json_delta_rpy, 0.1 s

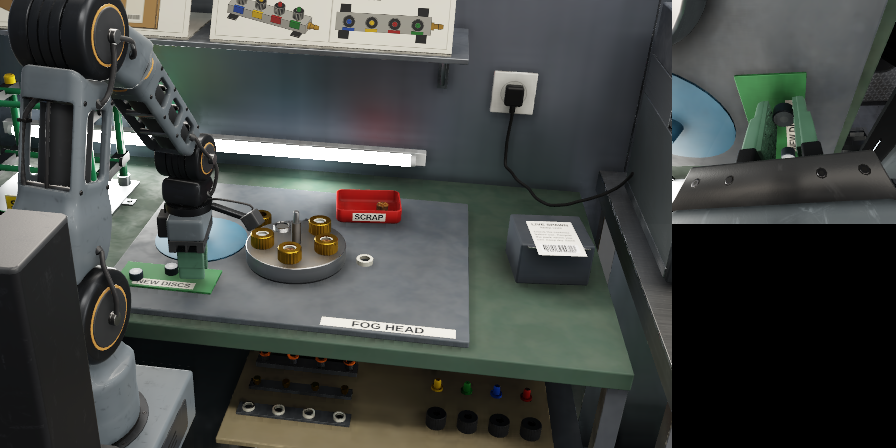R 375 -49 48, 0 0 -100, -99 -13 0, 20. Base. Camera -670 -404 698, 88 11 -47, 14 -99 3

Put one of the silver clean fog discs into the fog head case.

{"arm": {"position": {"x": 14.3, "y": -9.5, "z": 14.2}, "grip": 0.16}}
